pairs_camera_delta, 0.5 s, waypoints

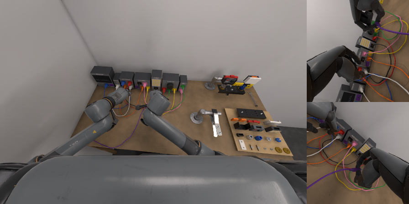R -1 7 623, -3 48 88, -3 -88 48, 0, tips 16 35 107, 25 54 109, 6 45 63, -14 43 56. L -174 -34 629, -11 -4 99, -70 71 -4, 15, tips 20 -27 124, 25 -68 124, 6 -49 119, -12 -33 68. Base. Head 0 58. Camera 1483, 0 -53 -85

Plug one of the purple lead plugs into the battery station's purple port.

R: position x=-44 y=-50 z=+24 rotation rx=+0.0 ry=-9.4 rz=-14.5 thumb thumb_x=+3 thumb_y=+11 thumb_z=-5 index index_x=-1 index_y=-11 index_z=-7 middle middle_x=+0 middle_y=+0 middle_z=+1 ring ring_x=+0 ring_y=+0 ring_z=+0 | L: position x=+24 y=-14 z=+8 rotation rx=+20.7 ry=+0.7 rz=+24.5 grip=-1 thumb thumb_x=+0 thumb_y=+0 thumb_z=+0 index index_x=+0 index_y=+1 index_z=+0 middle middle_x=+0 middle_y=+0 middle_z=-1 ring ring_x=+0 ring_y=+0 ring_z=+0
